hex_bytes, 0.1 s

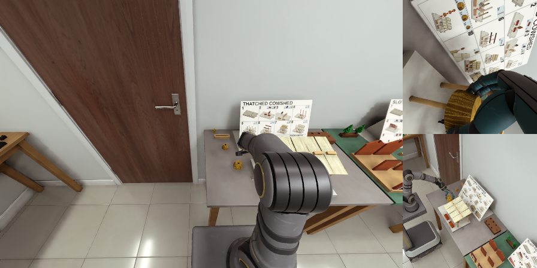R 322 533 411, 55 78 -30, 49 0 87, 51, tips 13 6 105, 20 70 105, 5 70 105. Base. Camera 663, 0 68 74, 100 0 0

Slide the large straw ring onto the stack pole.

86B8068878008008008D3800800800800800800800800800800800800
